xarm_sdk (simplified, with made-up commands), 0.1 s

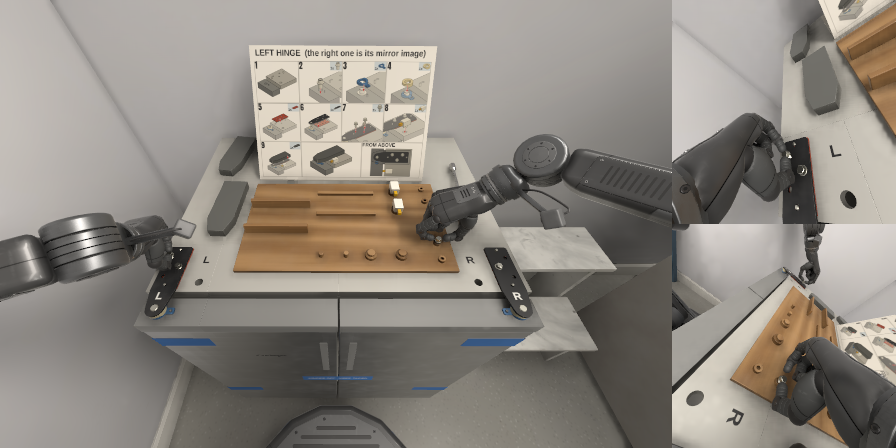R 469 -207 17, 0 9 -100, 0 100 9, 8, tips 17 31 106, 18 63 108, 7 43 74, -10 40 66, -21 39 59. L 435 337 9, 5 7 -100, -94 -34 -7, 1, tips 18 -34 106, 19 -56 108, 7 -45 64, -10 -42 58, -22 -41 52. Base. Head 0 43. Camera 129 0 465, 65 0 -76, 0 -100 0
right.set_servo_cartesian([469.5, -206.9, 17.2, 175.1, -0.3, 180.0])
right.set_gripper_position(67)
right.move_thumb(17.5, 30.8, 106.2)
right.move_index(17.9, 63.4, 108.1)
right.move_middle(6.7, 43.4, 73.6)
right.move_ring(-9.9, 39.8, 65.6)
right.move_little(-21.4, 38.6, 59.0)
left.set_servo_cartesian([434.9, 337.3, 8.7, -176.0, 2.5, -70.1])
left.set_gripper_position(12)
left.move_thumb(17.5, -33.9, 106.5)
left.move_index(18.7, -56.1, 108.3)
left.move_middle(6.7, -44.5, 64.4)
left.move_ring(-10.5, -41.8, 57.5)
left.move_little(-21.8, -41.5, 52.1)
base.move(0.0, 0.0, 0.0)
head.move(0.1, 43.1)

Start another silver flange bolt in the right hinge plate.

right.set_servo_cartesian([469.4, -206.8, 14.9, 175.1, -0.3, 180.0])
right.set_gripper_position(69)
right.move_thumb(16.7, 31.3, 106.1)
right.move_index(17.9, 63.5, 108.1)
right.move_middle(6.7, 43.4, 73.7)
right.move_ring(-10.0, 40.0, 64.9)
right.move_little(-21.1, 38.6, 59.1)
left.set_servo_cartesian([434.8, 337.5, 6.5, -176.0, 2.5, -70.0])
left.set_gripper_position(0)
left.move_thumb(18.5, -41.0, 103.1)
left.move_index(19.6, -49.3, 103.8)
left.move_middle(6.7, -44.6, 64.4)
left.move_ring(-10.6, -42.0, 57.4)
left.move_little(-21.4, -41.5, 52.0)
base.move(-0.1, 0.0, 0.0)
